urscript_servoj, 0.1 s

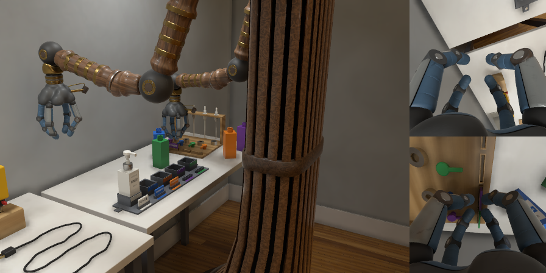R joints -1 8 12 74 -1 -83 -62, 585 -321 91, -1 1 -100, 63 78 0, 26, tips 0 -23 179, 23 0 179, 0 23 179, -23 0 179. L joints 30 13 -20 95 5 -107 17, 615 362 281, 0 0 -100, -91 -43 0, 50, tips 0 35 178, 34 0 179, 0 -35 179, -35 0 179. Torso joints 688. Base. Camera -548 1271 698, 49 -82 -30, -86 -52 0
servoj([-0.0145, 0.1483, 0.2113, 1.2985, -0.0251, -1.4497, -1.0835]) # right
rq_move(221) # right
set_thumb([0.000, -0.023, 0.179]) # right
set_index([0.023, 0.000, 0.179]) # right
set_middle([0.000, 0.023, 0.179]) # right
set_ring([-0.023, 0.000, 0.179]) # right
servoj([0.5237, 0.2319, -0.3546, 1.6623, 0.0890, -1.8751, 0.2883]) # left
rq_move(190) # left
set_thumb([0.000, 0.035, 0.178]) # left
set_index([0.034, 0.000, 0.179]) # left
set_middle([0.000, -0.035, 0.179]) # left
set_ring([-0.035, 0.000, 0.179]) # left
set_torso([0.688])
set_base([0.000, 0.000, 0.0000])

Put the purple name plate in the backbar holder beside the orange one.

servoj([-0.0260, 0.1692, 0.2050, 1.2378, -0.0354, -1.4001, -1.0294]) # right
set_middle([0.000, 0.023, 0.178]) # right
servoj([0.5244, 0.2303, -0.3544, 1.6652, 0.0888, -1.8765, 0.2876]) # left
rq_move(189) # left
set_index([0.035, 0.000, 0.178]) # left
set_middle([0.000, -0.035, 0.178]) # left
set_ring([-0.035, 0.000, 0.178]) # left
set_base([0.000, 0.000, -0.0001])
